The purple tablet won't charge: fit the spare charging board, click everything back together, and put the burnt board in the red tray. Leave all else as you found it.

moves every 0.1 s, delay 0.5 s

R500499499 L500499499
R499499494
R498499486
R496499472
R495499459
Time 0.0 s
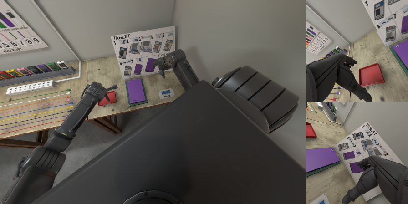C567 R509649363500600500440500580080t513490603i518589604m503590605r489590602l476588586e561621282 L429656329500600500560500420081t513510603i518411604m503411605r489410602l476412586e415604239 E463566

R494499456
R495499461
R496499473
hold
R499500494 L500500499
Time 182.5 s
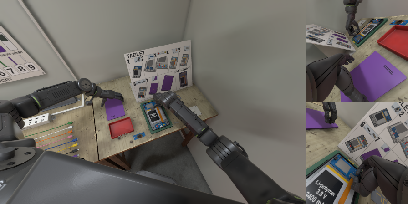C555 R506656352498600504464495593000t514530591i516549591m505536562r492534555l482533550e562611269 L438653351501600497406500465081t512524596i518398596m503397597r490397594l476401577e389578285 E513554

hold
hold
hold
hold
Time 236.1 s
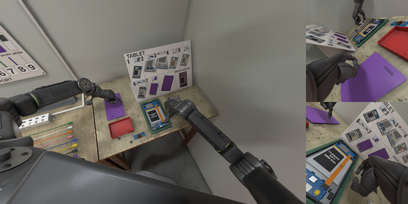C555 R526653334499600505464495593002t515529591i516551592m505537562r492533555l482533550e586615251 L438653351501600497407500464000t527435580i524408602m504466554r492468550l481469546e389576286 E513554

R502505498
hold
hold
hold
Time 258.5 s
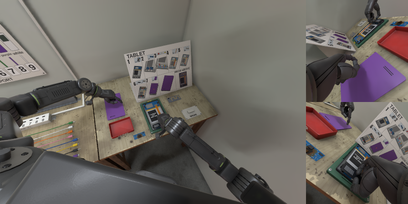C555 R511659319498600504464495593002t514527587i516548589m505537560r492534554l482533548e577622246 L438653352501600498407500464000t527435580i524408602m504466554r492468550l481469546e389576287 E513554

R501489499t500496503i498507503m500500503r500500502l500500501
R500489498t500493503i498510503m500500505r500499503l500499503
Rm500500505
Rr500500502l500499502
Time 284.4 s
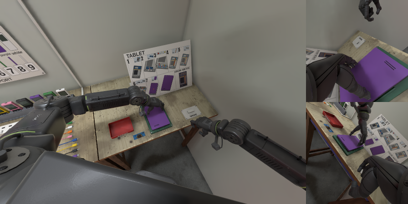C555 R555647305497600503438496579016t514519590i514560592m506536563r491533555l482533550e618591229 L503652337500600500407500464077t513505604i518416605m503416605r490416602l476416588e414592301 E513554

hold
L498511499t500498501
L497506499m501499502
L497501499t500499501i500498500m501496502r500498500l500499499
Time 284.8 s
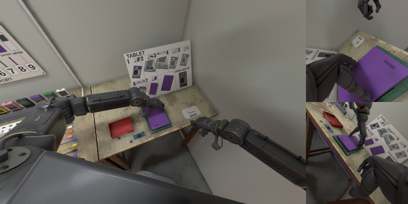C555 R555647306497600504438495579016t514519590i514560592m506536563r491533555l482533550e618592230 L504654337501600501407501464077t513506604i518416606m503417604r490416602l476416588e415593301 E513554

L498494499t500502500i500496499m501493502r500496500l500497498
R500499500 L499488499i500496499
L499483499t500504499i500499500m500493501
L499481498m500500499
L499486498t500501500m499502499
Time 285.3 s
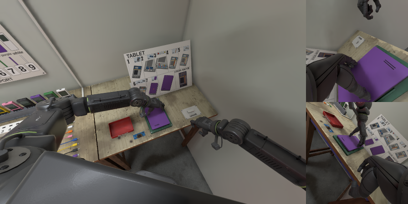C555 R555647306497600504438495579016t514519590i514560592m506536563r491533555l482533550e617592230 L504654338501600501407501464077t513506605i518416606m503417604r490416602l476416588e415593301 E513554

hold
L500497499
hold
hold
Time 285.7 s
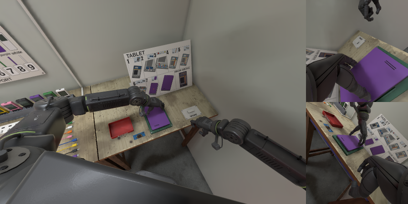C555 R555647305497600503438496579016t514519590i514560592m506536563r491533555l482533550e618591229 L503650336500600501407500464081t513508604i518413605m504409606r489412602l476413586e413591301 E513554

hold
Lm500501500
Li499499500m500512500r500507501l500501501
Lt500501499i497499499m501539487r500531496l501513505
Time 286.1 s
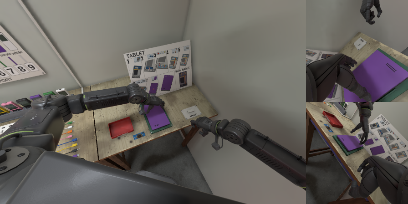C555 R555647305497600503438496579016t514519590i514560592m506536563r491533555l482533550e618591229 L503648336500600501407500464081t513509604i518413605m503412605r489412602l476413586e413591301 E513554

Lt500502499i496499499m501546470r501552474l505543499
Li496498499m502536460r502545458l507553477
Lm501516469r502524461l505538460
Lr501505479l502514467
Lr500500491l500500483
Lr500499497
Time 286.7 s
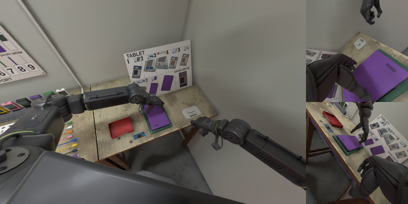C555 R555647305497600503438496579016t514519590i514560592m506536563r491533555l482533550e618591229 L503648336500600500407500464070t513509604i516414605m504438600r489431602l477420590e413591301 E513554

Lt500496501i500501500r500499497l500500497
L495500494t500490500i500506502
L490501486t500486495i500511497
L480503474500500499500t500485488i500515490
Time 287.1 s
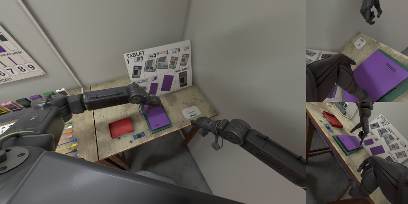C555 R555647305497600503438496579016t514519590i514560592m506536563r491533555l482533550e618591229 L503648336500600500407500464061t513510603i513411604m505464563r492467559l482468554e413591301 E513554

L471506461500500498500t500489488i500512488
L463508452500499498500t501490491i501509489e460492470
L460509447501499498500t502489496i501510495e458488466
L460511446t501491499i501510498e460487464
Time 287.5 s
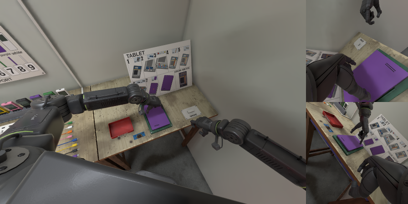C555 R555647305497600503438496579016t514519590i514560592m506536563r491533555l482533550e618591229 L502648335500600500407500464053t513504604i513414605m505464563r492466556l482467550e413591301 E513554

L461514446500500498500i501510500
L469518457t501491500i501511500
L479521471t500498500i500501500m500500499
L489518484t500504500i500500499
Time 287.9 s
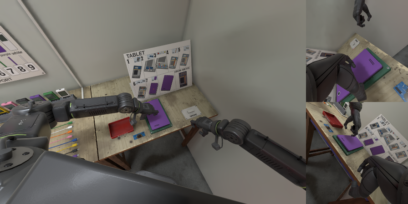C555 R555647305497600503438496579016t514519590i514560592m506536563r491533555l482533550e618591229 L493650323502600501407502464028t513488591i513431593m505464563r492466556l482467550e403590294 E513554

Lt499502500i500503500
L499505497500500500500t500498500
hold
Lt501495500
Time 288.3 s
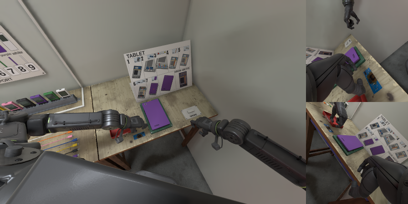C555 R555647306497600503438496579016t514519590i514560592m506536563r491533555l482533550e618592230 L481656307504600502407504463011t514478591i515444592m505464563r492466556l482467550e390586281 E513554

Lt500496500
Lt500496500
Lt500500499i500503499
Li500501499
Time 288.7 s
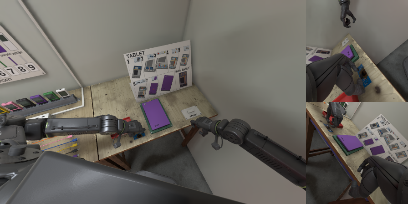C555 R555647306497600503438496579016t514519590i514560592m506536563r491533555l482533550e618591229 L479659305504600502407504463012t514479591i515446592m505464562r492466556l482467550e389586279 E513554

Lt500501499i500501499
Lt501497499i501503499m500500499r500500498l500500499
Lt501495498i501504498m500500497l501500498
Lt500500501i500499501m500500499r500501500l501500500
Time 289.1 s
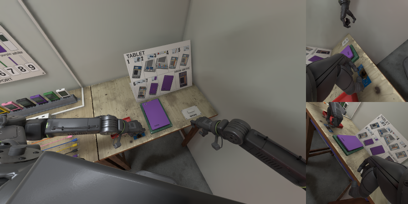C555 R555647306497600503438496579016t514519590i514560592m506536563r491533555l482533550e618591229 L479659305504600502407504463007t514475591i515447592m505464562r492466556l482467550e389587279 E513554

Lt500500501m500500502r500500501l500500501
L500501499m500500502
L500505500
L500510500m500499501
L500511500
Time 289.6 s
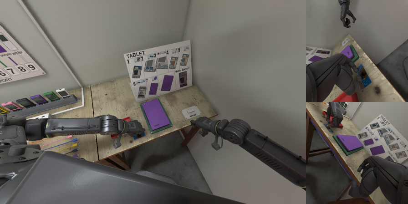C555 R555647306497600503438496579016t514519590i514560592m506536563r491533555l482533550e618591229 L479659305504600502407504463002t515472589i516451590m505464560r492466554l482467549e389587279 E513554

L500510499
L500506499
hold
hold
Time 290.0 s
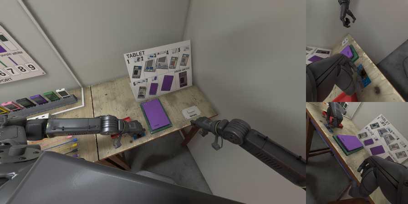C555 R555647306497600503438496579016t514519590i514560592m506536563r491533555l482533550e618591229 L480660305504600502407504463005t515473591i515448592m505464562r492466555l482467550e390587279 E513554

Li500502500
Lt500496501i501505500
hold
Li501506500
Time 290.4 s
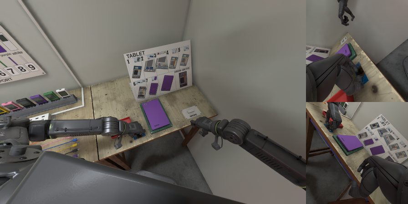C555 R555647306497600503438496579016t514519590i514560592m506536563r491533555l482533550e618592229 L479663305504600502407504463005t515473590i515448592m505463563r492466555l482467550e391589279 E513554

Lt500502500i500502499
Lt500498498i500505497m500500499r500500499l501500499
Lt500497498m500500497r500500498l501500498
Lt501495498i501505497
Lm500500497r500500497l500500498
Lt501494498i501506497m500500497l500500498
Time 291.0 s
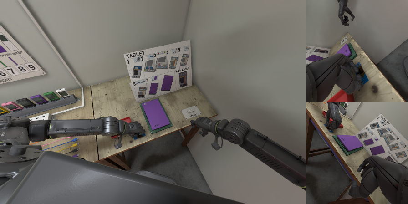C555 R555647306497600503438496579016t514519590i514560592m506536563r491533555l482533550e618592230 L480663306504600502407504463002t515471591i516451593m505463563r492466555l482467550e391589279 E513554

Lt501493498i501507497r500500498
Lt501493497m500500497r500500498l500499498
Lt501492497i501508496r500500498
L499499499
L499497499t501491496i501510495m500500498r500499498l500499498
L500494500
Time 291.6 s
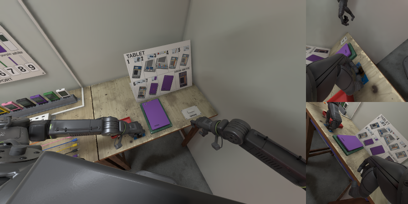C555 R555647306497600503438496579016t514519590i514560592m506536563r491533555l482533550e618592229 L480663306504600502407504463002t515471590i516451592m505463558r492466552l482467547e391589279 E513554

L500492500
Lt501490495m500499498r500499498l500499499
L500496499
hold
hold
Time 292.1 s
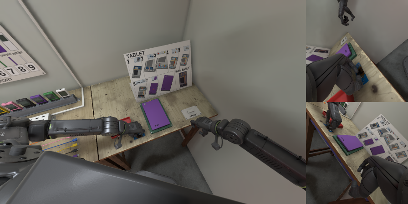C555 R555647306497600503438496579016t514519590i514560592m506536563r491533555l482533550e618592229 L479662305504600502407504463002t514472590i515451592m505463555r492466549l482466545e390588279 E513554

hold
hold
hold
hold
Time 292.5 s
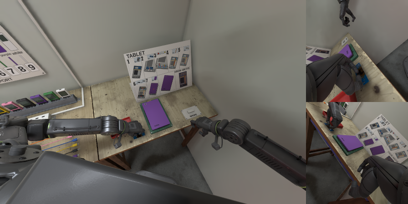C555 R555647306497600503438496579016t514519590i514560592m506536563r491533555l482533550e618591229 L479661306504600502407504463002t514472590i515451593m505462553r492465548l482465543e390588279 E513554

hold
L499493499
L496486501500499500500
L487478505500495499500
L476475511500490499500
L464478517500485499500
L456484520500482500500
L454490521500481500500
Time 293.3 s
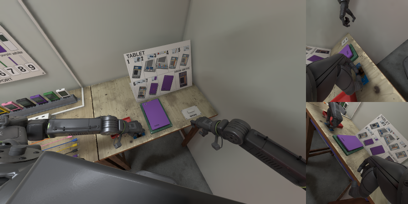C555 R555647306497600503438496579016t514519590i514560592m506536563r491533555l482533550e618591229 L479660306504600502407504463002t514472590i515451593m505462553r492465547l482465543e390587279 E513554

L457494520501482500500
L465497516501485500500
L475499512501489500500
L485499507
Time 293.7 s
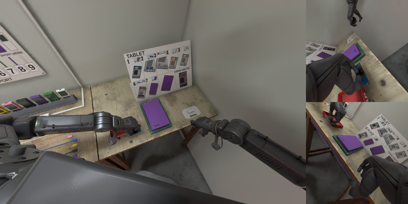C555 R555647306497600503438496579016t514519590i514560592m506536563r491533555l482533550e618591229 L471652310505600502412505452002t514472590i515451593m505462553r492465547l482465543e383577276 E513554

L493500502500497500500
hold
hold
hold
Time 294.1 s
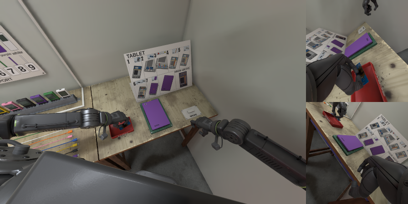C555 R555647306497600503438496579016t514519590i514560592m506536563r491533555l482533550e618591229 L458650316504600503423505436002t514472590i515451593m505462553r492465547l482465543e379570272 E513554

hold
hold
hold
hold
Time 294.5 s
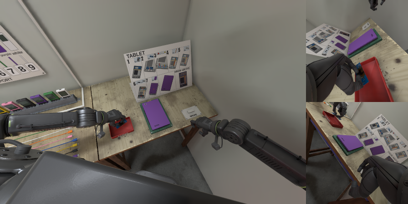C555 R555647306497600503438496579016t514519590i514560592m506536563r491533555l482533550e618592229 L455650318504600503426505433002t514472590i515451593m505462553r492465547l482465543e379569271 E513554

L499506499
L499512499
L499518498500500501500
L499519498
L499519499
L500518499
L500515499
L500511499
